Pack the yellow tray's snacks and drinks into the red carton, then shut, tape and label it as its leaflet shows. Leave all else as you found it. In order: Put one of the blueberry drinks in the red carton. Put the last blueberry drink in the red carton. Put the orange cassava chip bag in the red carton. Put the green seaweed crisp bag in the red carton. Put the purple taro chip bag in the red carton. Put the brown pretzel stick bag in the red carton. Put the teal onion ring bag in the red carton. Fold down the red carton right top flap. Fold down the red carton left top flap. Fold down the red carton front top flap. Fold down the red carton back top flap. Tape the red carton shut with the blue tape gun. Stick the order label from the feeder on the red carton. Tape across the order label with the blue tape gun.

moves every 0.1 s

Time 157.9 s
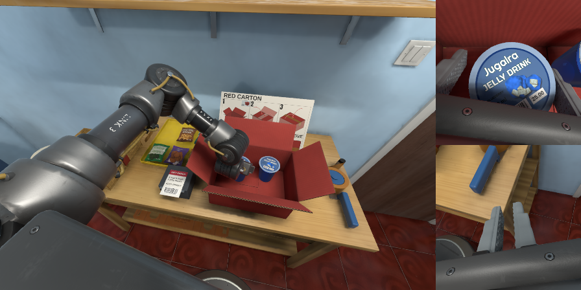C546 R649630274478562575596500528014e650546174 L524642357529574560590500456100e464550345 E520546

L498448495500500500500e499455496
L499445498e497453494
L499444500501501500500e492454493
L498443501e489453491
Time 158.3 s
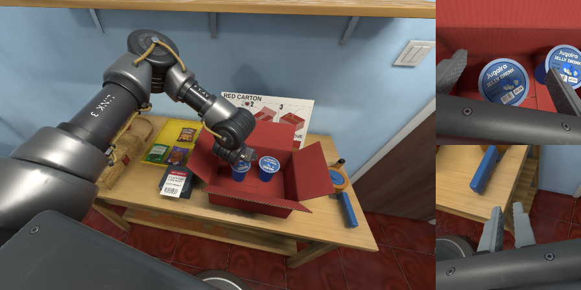C546 R649630274478562575596500528014e650546174 L523620356530574560590500456100e462532343 E520546

L494445502e482455491
L485449505501500499500e471460492
L475453509501501499497
L463463513502501499500
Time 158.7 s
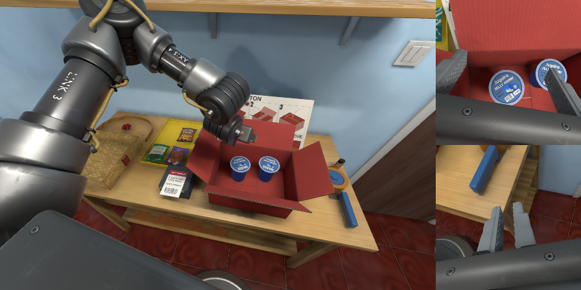C546 R649630274478562575596500528014e649546174 L518600358531573561589500455100e451516340 E520546

L455472517502501499500
L450483518502502499500
L448489519502502499496
L447495518502501499500e425516491
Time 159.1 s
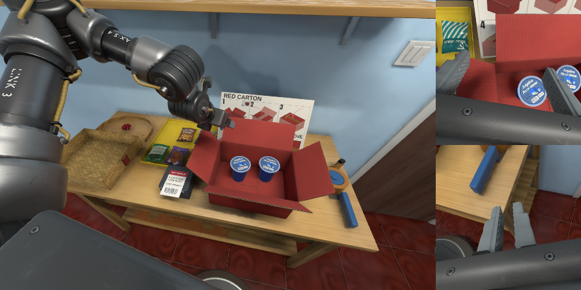C546 R649630274478562575596500528014e650546174 L499591365534570562588500452093e423516339 E520546

L448499518502501499500e427521486
L448504518502502499500e427529482
L449510518502502499496e430535478
L452519518502501498500
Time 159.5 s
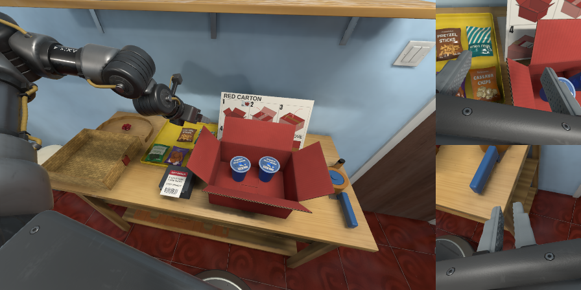C546 R649630274478562575596500528014e650546174 L478592372536568564587500451089e393527332 E520546

L458529516502501499500
L469540512502501499500
L483547507
L496553503501501499500e492535499
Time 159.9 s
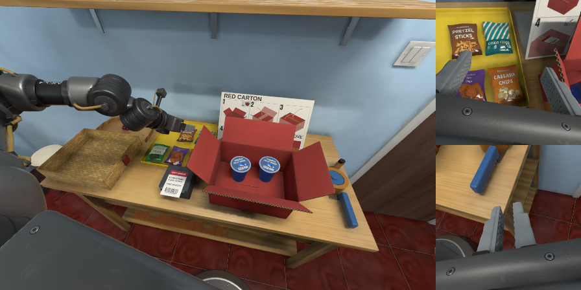C546 R649630274478562575596500528014e650546174 L465607378538566565586500450089e378544325 E520546

L505554500e502531504
L510555498e508532509
L513555497e514533511
L514556496501501500500e516535511
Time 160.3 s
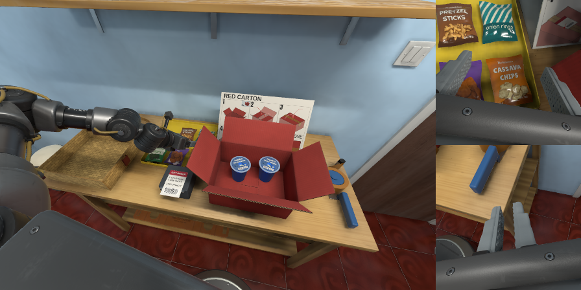C546 R649630274478562575596500528014e650546174 L467630377538566565586500449089e380557327 E520546

L514551496e515534509
L509533497e510523505
L505513498e505510502
Le502501501
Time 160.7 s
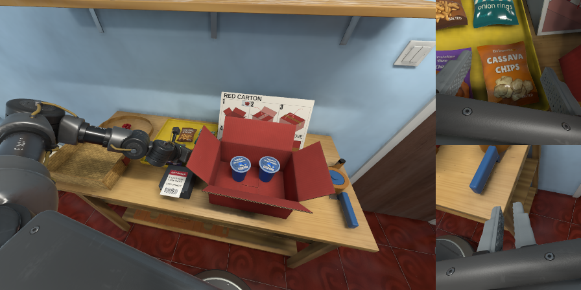C546 R649630274478562575596500528014e650546174 L470644376539566565586500449089e385566330 E520546

hold
hold
L504518502500498499500
L507534504500497499500
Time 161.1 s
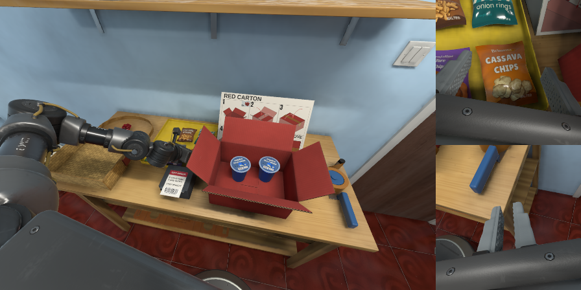C546 R649630274478562575596500528014e650546174 L471646377538565565586500449089e386568331 E520546

L507539505500497500500
L505531505
L501502502501500500500
hold
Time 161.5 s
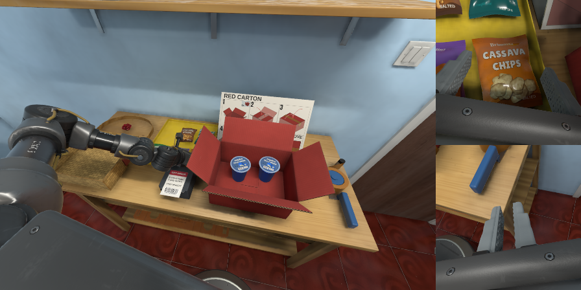C546 R649630274478562575596500528014e650546174 L472651377538566565587500450089e388571331 E520546

hold
hold
hold
L502496504495497501500
L502492507490495503500
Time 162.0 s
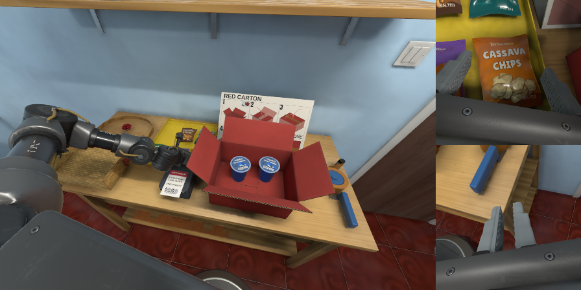C546 R649630274478562575596500528014e650546174 L472651378537568564587499451089e389570332 E520546

L502495507486493504500
L500505505484492505500
L500513503484492505500
L501517503486493505500
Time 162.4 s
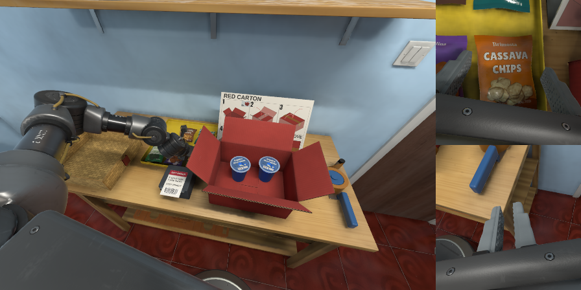C546 R649630274478562575596500528014e650546174 L473652380527581552592495461089e398564338 E520546

L501520501491496503500
L501519500
L500513499
hold
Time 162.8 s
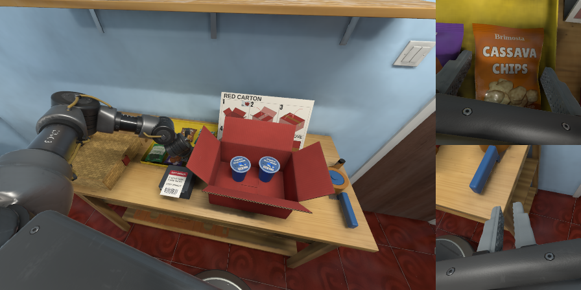C546 R649630274478562575596500528014e650546174 L473659380523586546593495464089e403567340 E520546

hold
L500500500500500500460
L500500500500500500460
L500500500500500500460
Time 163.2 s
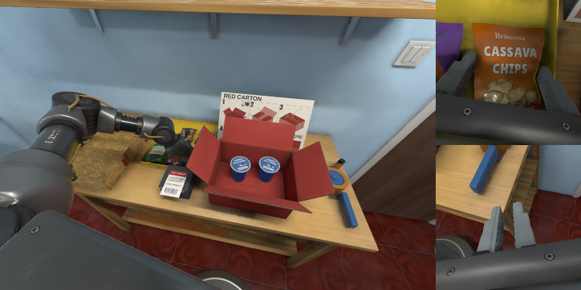C546 R649630274478562575596500528014e650546174 L473659380523586546593495464072e403567340 E520546

hold
hold
L500500500500500500497
hold
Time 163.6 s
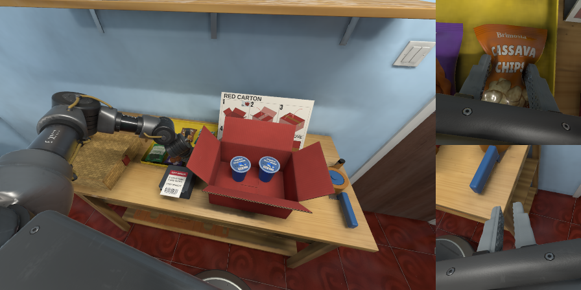C546 R649630274478562575596500528014e650546174 L473659380523586546593495464044e403567340 E520546

hold
L499498500
L496489501
L492478501
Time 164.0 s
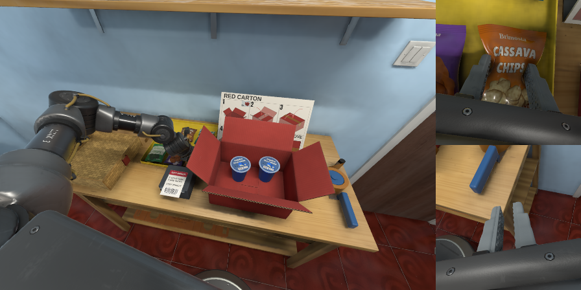C546 R649630274478562575596500528014e650546174 L472657380523586546593495464044e402566340 E520546

L490472502e490480497
L490471502e490478497
L490471502
L491473502
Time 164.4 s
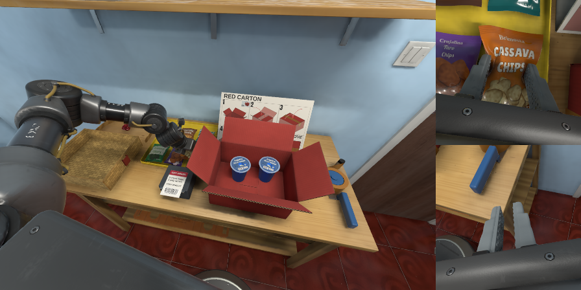C546 R649630274478562575596500528014e650546174 L468645381523586546593495464044e398558339 E520546

L494484502
L498494501
hold
hold
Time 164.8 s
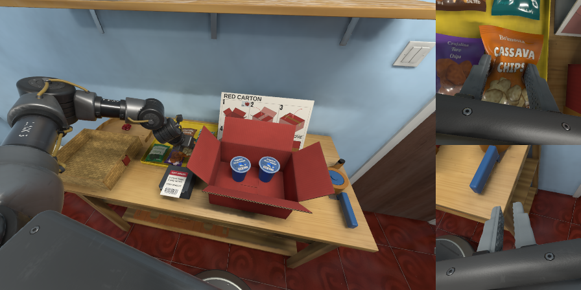C546 R649630274478562575596500528014e650546174 L467642381523586546593495464044e396556338 E520546

L500499500
hold
L497488500
L492468502
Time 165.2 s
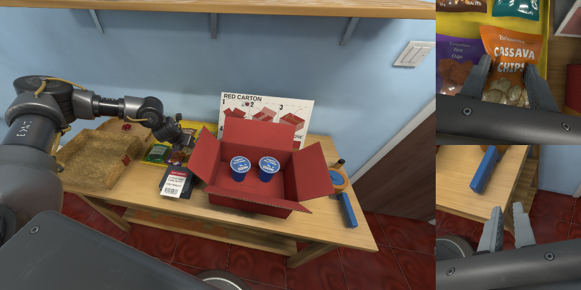C546 R649630274478562575596500528014e650546174 L466639381523586546593495464044e395555337 E520546

L488451503499499501500
L487446502
L488445501498499501500e490469491
L491445500e493467491
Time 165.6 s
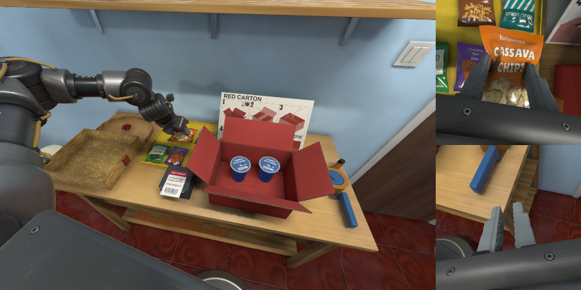C546 R649630274478562575596500528014e650546174 L461617382522587545594495465044e390543334 E520546

L499447496497499502500
L513451488496499502500
L527459481495498503500
L537470476494498503500e541459509
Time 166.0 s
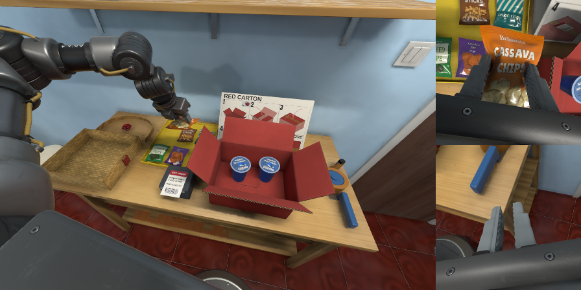C546 R649630274478562575596500528014e650546174 L468599377519589541594495467044e395531334 E520546

L544478473494498503500e549454507
L546485471495498503500e553458505
L547490470494498503500e555471506
L547494471494498503500e556477505
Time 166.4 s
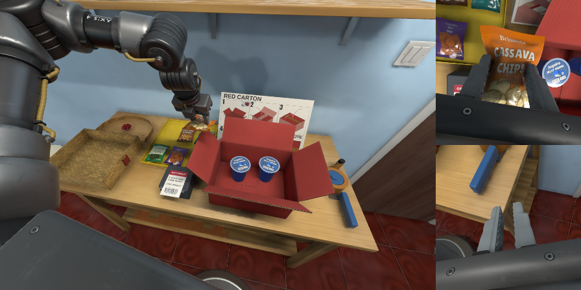C546 R649630274478562575596500528014e650546174 L486593365514593534595496471044e415514337 E520546

L548498472494499503500e557476500
L548500472495499502500e558480497
L548501471495498502500e556488496
L548503470495498502500e555495497
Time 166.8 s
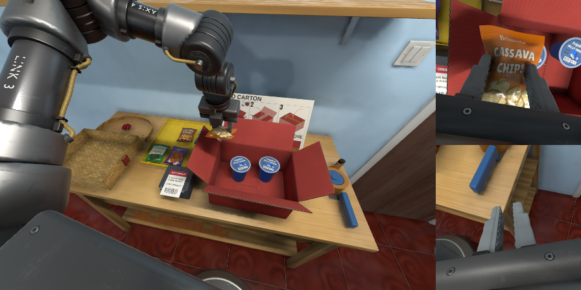C546 R649630274478562575596500528014e650546174 L506593354510596528596498473044e439507336 E520546

L548507471495499502500e555500496
L547510472495499502500
L546515473495498502500
L545519473495498502500
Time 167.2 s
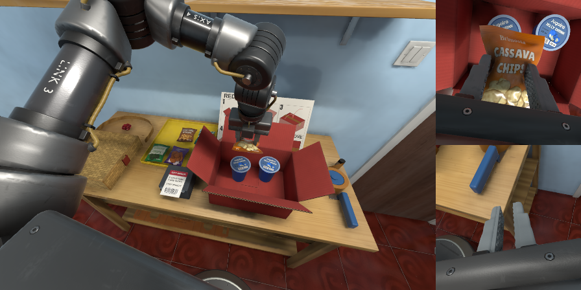C546 R649630274478562575596500528014e650546174 L525598342506598521597500476044e462508334 E520546

L541526475496499501500
L537532477497499501500
L530540481497499501500
L522546486e531531498
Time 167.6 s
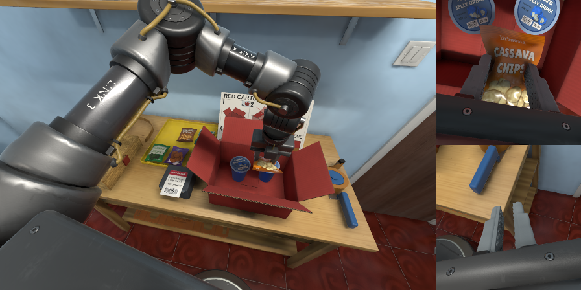C546 R649630274478562575596500528014e650546174 L539612333503599517597501477044e480518332 E520546

L514551490499500500500e524534500
L509554493e518539503
L505555495e513545505
L503555496
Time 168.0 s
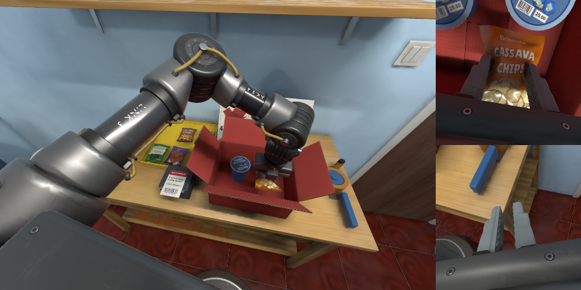C546 R649630274478562575596500528014e650546174 L543634330503599516597501477044e489534332 E520546

L503553497
L503551497
L502543497
L500532499
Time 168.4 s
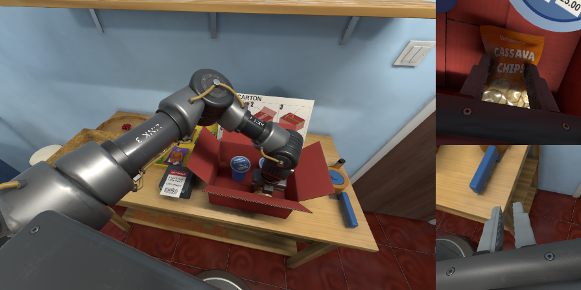C546 R649630274478562575596500528014e649546174 L544654329503599516597501477044e493550332 E520546

L500520500500500499536
L500509500
hold
hold
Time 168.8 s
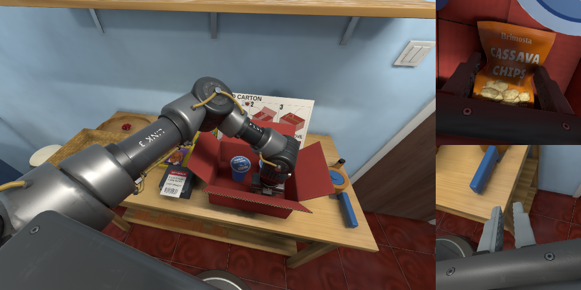C546 R649630274478562575596500528014e650546174 L544657329504599516597500477075e493555332 E520546

hold
hold
hold
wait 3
L500500501
